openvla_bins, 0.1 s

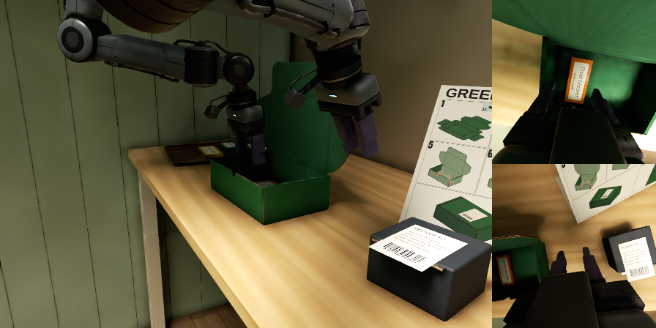R 196 -32 646, 36 82 44, 49 24 -84, 34. L 12 -21 913, 15 92 36, 49 24 -84, 70. Base. Camera 322, 0 -96 -28

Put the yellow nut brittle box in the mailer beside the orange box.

128 128 128 128 128 128 93 121 119 138 128 122 126 231 128 128 128
